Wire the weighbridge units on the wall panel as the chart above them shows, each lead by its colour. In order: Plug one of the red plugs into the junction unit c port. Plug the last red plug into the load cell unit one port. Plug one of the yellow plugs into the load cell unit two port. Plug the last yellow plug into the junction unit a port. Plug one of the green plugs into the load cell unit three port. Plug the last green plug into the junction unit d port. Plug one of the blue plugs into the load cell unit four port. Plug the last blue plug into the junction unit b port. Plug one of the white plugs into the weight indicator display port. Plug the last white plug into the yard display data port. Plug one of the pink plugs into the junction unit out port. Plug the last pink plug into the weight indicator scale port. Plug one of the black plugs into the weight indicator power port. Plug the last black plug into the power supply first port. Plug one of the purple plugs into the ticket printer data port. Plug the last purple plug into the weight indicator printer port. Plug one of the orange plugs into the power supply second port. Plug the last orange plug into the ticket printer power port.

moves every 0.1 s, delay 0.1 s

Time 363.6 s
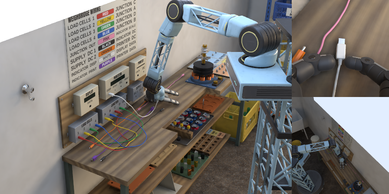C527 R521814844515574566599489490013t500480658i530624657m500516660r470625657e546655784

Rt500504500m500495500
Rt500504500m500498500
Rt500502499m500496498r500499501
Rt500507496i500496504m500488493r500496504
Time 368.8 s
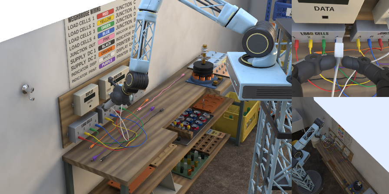C527 R455758715449572546560492580007t500481660i530594677m500512661r470594677e519603724

R474509507t500516490m500477485
R479505511500499500500t500518488m500475482
R488502507t500519487m500473480
R496501503t500516489i500499500m500477484r500499500
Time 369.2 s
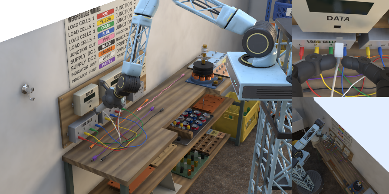C527 R444762717447572545558492581007t500481660i530594677m500512661r470595677e516608723

Rt500513492i500496502m500482488r500497501
Rt500511493i500497501m500485491
Ri500499500r500499500
Ri500502499
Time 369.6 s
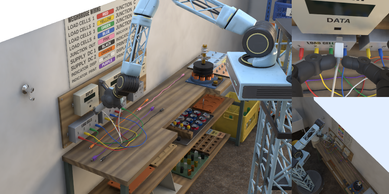C527 R444762717447572544558492581007t500481660i530591678m500512661r470593677e516609723

hold
R499499501499499500500r500502499
R496498503497497500500
R493496504495496500500
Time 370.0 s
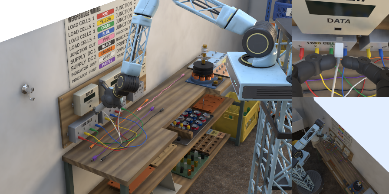C527 R444762717447573543557493582007t500481660i530593677m500512661r470593677e516609723

R493496505494495500500t500512493i500501499m500483490
R494497503495496500500t500511493m500485490
R497498502t500512493m500483490
Rt500511493i500501500m500485490
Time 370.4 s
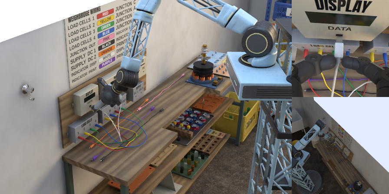C527 R441761719445575536552498585007t500481660i530594676m500512661r470594676e519607729

hold
hold
hold
R499500501
R498499502
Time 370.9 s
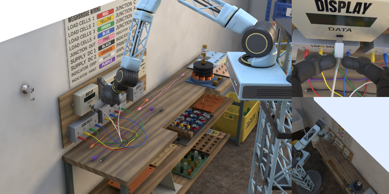C527 R441760719445575535552498585007t500481660i530595676m500512661r470594676e519606729

R498499502
R498499502
R498500502
R497500502
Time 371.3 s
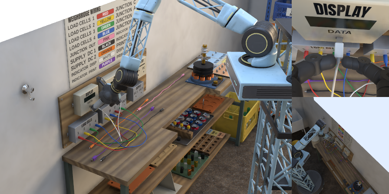C527 R440760719445575535552498585008t500481660i530595676m500512661r470594676e519606730

R496500502
R496500503t500512493m500482489
Rt500514492m500479487r500501500
R497500503t500516490m500477485
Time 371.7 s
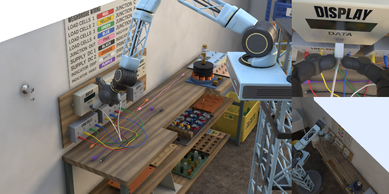C527 R439760720445575535552498585008t500481660i530595676m500512661r470594676e519606730

Rt500518489m500475483
Rt500519487m500472480
Rt500520487m500471479
hold
R499501502503501504500t500523484m500467474
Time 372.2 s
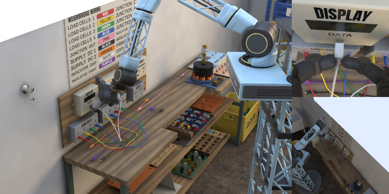C527 R439760720445575535552498585008t500481660i530595676m500512661r470595676e519606730

R499502502507501511500t500524484m500466473
R499504502510500516500
R499504501511500518500t500524483
R499503501511501519500
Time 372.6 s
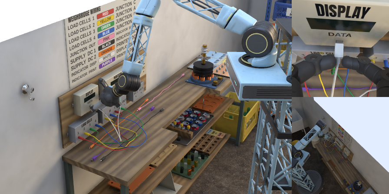C527 R439761720436566540552498585007t500481660i530595676m500512661r470595676e517612730

R500503501511501519500e483541492
R500503502511501519500
R500504502511501519500
R499503501508501514500
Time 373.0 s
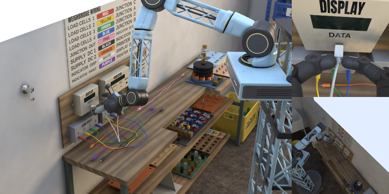C527 R439761720423542549553499585007t500481660i530595676m500512661r470595676e510626727

R499501501505500508500
hold
hold
hold
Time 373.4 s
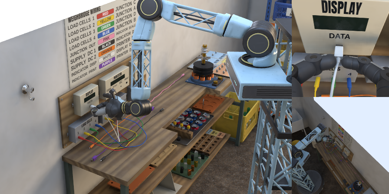C527 R439762720419527551553500585007t500481660i530595676m500512661r470595676e507635723

hold
hold
hold
hold
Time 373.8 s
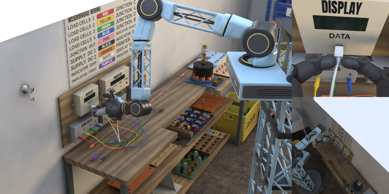C527 R439762720419527551553500585007t500481660i530595676m500512661r470595676e507635723

R499500502
R498500503
R496500504
R494500506
R493500507
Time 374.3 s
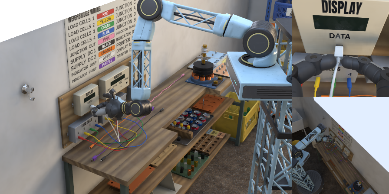C527 R439762720418527551553500585007t500481660i530595676m500512661r470595676e507635723

R492500507
R490500508500501500500
R489500509
R490500508
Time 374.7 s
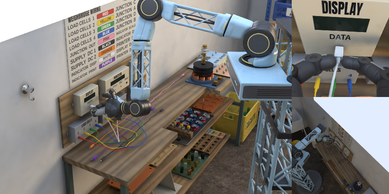C527 R437762721419527551553500585008t500481660i530595676m500512661r470595676e507635723

hold
hold
hold
Rt500517490m500475485
R493500506t500504498m500493497
